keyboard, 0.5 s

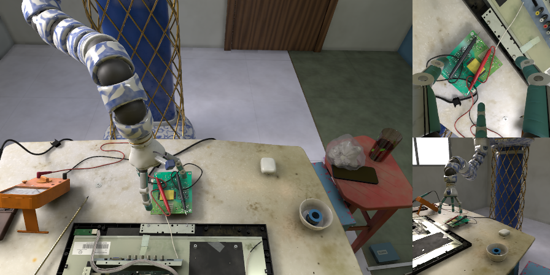R -118 661 447, 18 97 -15, -93 11 -35, 133, tips 0 -72 148, 65 38 147, -65 38 148. Camera 749, 2 73 68, 100 -2 0

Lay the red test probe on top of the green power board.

> a23 r22 w27 k7 l2 z9 thumb 0 -3 -1
